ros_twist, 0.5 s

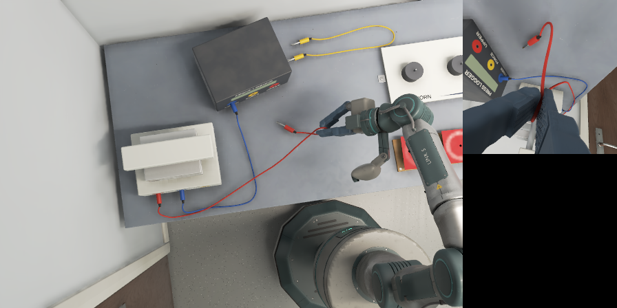R 482 118 1082, 11 67 -73, -98 17 1, 2. Base. Camera 335 393 2311, 11 -2 -99, -21 -98 -1

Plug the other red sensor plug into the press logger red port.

twist: {linear: {x: -0.029, y: -0.075, z: -0.120}, angular: {x: -0.02, y: 0.00, z: 0.07}}
gripper: {position: 0.000}
cmd_vel: {linear: {x: 0.000, y: 0.000}, angular: {z: 0.000}}
